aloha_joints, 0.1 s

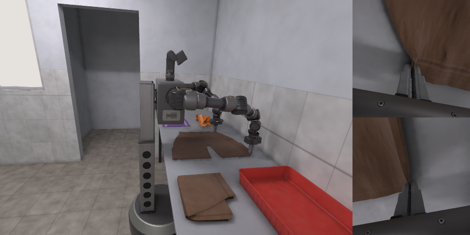R joints 89 6 -126 49 -60 21 -131, 656 -186 35, 1 -1 -100, 100 0 1, 3. L joints 92 27 -124 89 -57 3 62, 546 255 25, 0 0 -100, -100 0 0, 4. Torso joints 754. Base. Camera -98 -1209 638, 16 94 -30, 99 -16 4
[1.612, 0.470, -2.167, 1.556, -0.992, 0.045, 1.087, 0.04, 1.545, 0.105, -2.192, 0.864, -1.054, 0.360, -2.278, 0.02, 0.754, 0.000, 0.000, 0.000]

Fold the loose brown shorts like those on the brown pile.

[1.639, 0.483, -2.156, 1.594, -1.016, 0.049, 1.105, 0.02, 1.609, 0.177, -2.134, 1.047, -1.095, 0.295, -2.210, 0.02, 0.754, 0.000, 0.000, 0.000]
